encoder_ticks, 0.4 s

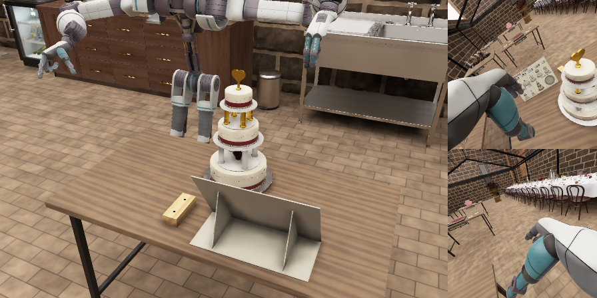R joints 50 77 -46 131 29 -58 125, 637 -313 1142, 51 52 -69, 72 -70 0, 85, tips 21 -14 152, 21 129 153, 8 54 93. L joints 120 102 -85 88 94 -77 -13, 456 808 1295, 0 -1 -100, -100 -2 0, 86, tips 21 -4 153, 30 -111 155, 6 -111 154. Torso joints 550. Base. Camera 1876 1123 1750, -78 -37 -51, -43 90 -1
2613,2928,1520,3541,2380,1386,3465,85,21,-14,152,21,129,153,8,54,93,3413,3209,1081,3049,3116,1167,1899,86,21,-4,153,30,-111,155,6,-111,154,550,0,0,2048

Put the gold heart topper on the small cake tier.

2614,2928,1520,3542,2380,1385,3465,85,22,-14,152,21,130,153,8,54,93,3409,3209,1087,3031,3117,1164,1880,87,22,-5,153,30,-110,155,6,-111,154,550,0,0,2048
